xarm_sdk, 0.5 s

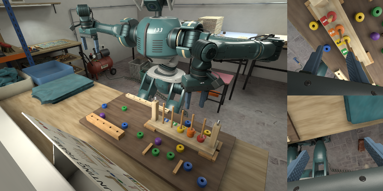R 286 -321 281, 0 0 -100, 0 -100 0, 110. L 347 380 181, 0 0 -100, 71 -70 0, 46. Base. Camera 848 534 530, -66 -53 -52, -61 79 -3
right.set_servo_cartesian([286.1, -320.9, 281.4, -180.0, 0.1, 0.0])
right.set_gripper_position(850)
left.set_servo_cartesian([346.6, 380.3, 181.3, 179.9, 0.2, 45.2])
left.set_gripper_position(354)
base.move(0.0, 0.0, 0.0)

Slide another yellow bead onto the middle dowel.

right.set_servo_cartesian([286.1, -320.8, 281.8, -180.0, 0.1, 0.0])
left.set_servo_cartesian([304.3, 436.2, 94.3, 180.1, 0.2, 18.4])
base.move(0.0, -0.1, 0.0)
